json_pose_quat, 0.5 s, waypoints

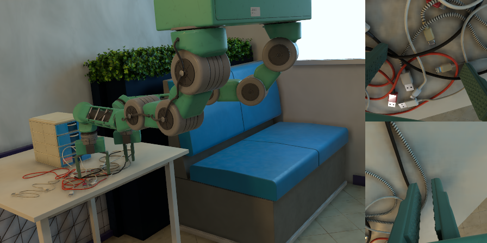R 607 -23 765, 0 0 -100, -75 -67 0, 16. L 634 151 767, 0 0 -100, -63 -78 0, 103. Base. Camera -613 1053 1279, 63 -75 -22, -77 -63 -8
{"right": {"position": [0.607, -0.023, 0.765], "rotation": [0.000, -0.913, 0.408, -0.001], "gripper": 0.016}, "left": {"position": [0.634, 0.151, 0.767], "rotation": [0.000, -0.943, 0.334, -0.001], "gripper": 0.103}, "base": [0.000, 0.000, 0.000]}

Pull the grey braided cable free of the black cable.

{"right": {"position": [0.608, -0.023, 0.759], "rotation": [0.000, -0.915, 0.404, -0.001]}, "left": {"position": [0.633, 0.151, 0.764], "rotation": [0.002, -0.944, 0.330, 0.000], "gripper": 0.104}, "base": [0.000, -0.001, 0.000]}
